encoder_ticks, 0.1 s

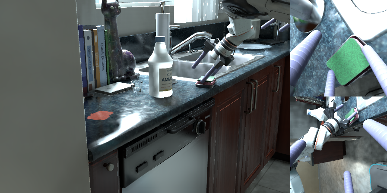R joints 142 103 61 120 104 74 -28, 522 -350 259, 51 70 -50, 58 -71 -41, 116. L joints 105 -3 66 77 48 79 41, 720 -142 48, 61 5 -79, -32 -89 -31, 85. Torso joints 732. Camera 115 1074 349, 58 -77 -28, -80 -60 -2
3662,3222,2737,3411,3229,2890,1730,116,3246,2017,2795,2927,2596,2947,2512,85,732

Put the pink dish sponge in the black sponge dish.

3662,3223,2737,3412,3229,2890,1730,116,3244,2016,2794,2928,2594,2946,2515,85,732
